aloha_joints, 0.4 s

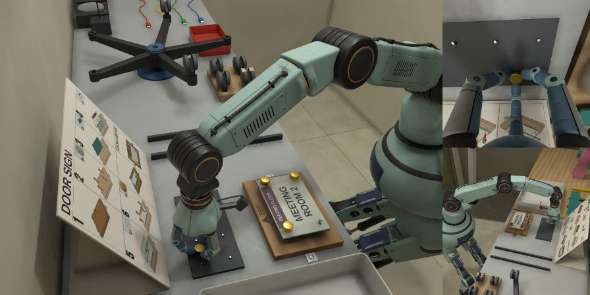R joints -44 55 49 -8 69 -37, 464 463 24, 0 -1 -100, 11 99 -1, 19, tips 0 -18 146, 15 9 146, -14 8 146. Torso joints 189. Base. Camera 330 965 724, 14 -76 -64, -98 -18 1
[-0.763, 0.961, 0.858, -0.142, 1.200, -0.650, 0.13, 0.000, -0.018, 0.146, 0.015, 0.009, 0.146, -0.014, 0.008, 0.146, 0.189, 0.000, 0.000, 0.000]

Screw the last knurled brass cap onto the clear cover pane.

[-0.767, 0.934, 0.850, -0.141, 1.234, -0.655, 0.02, 0.000, -0.010, 0.143, 0.006, 0.004, 0.142, -0.005, 0.003, 0.141, 0.189, 0.000, 0.000, 0.000]
